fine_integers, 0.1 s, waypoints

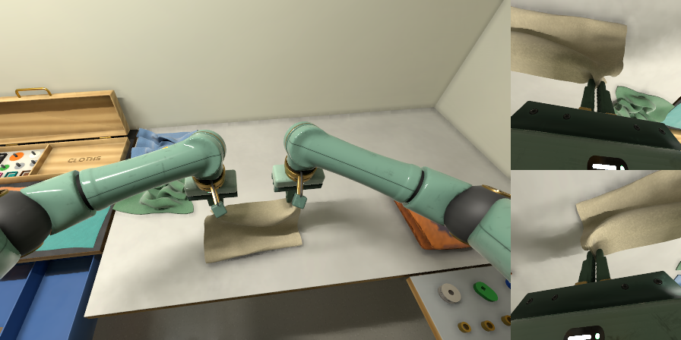R 472 -139 933, 10 0 -100, -1 100 0, 4. L 468 55 931, 9 -1 -100, 0 100 -1, 6. Base. Head -6 49. Camera 117 -8 1459, 66 -7 -75, -10 -100 0
47160,-13883,93328,-148,30445,55,428,46799,5532,93079,-27,30507,-81,647,0,0,0,-998,8499

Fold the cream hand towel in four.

43597,-14021,95827,-127,30519,-21,149,43197,5547,95544,12,30543,-75,759,9,4,3,-994,8443
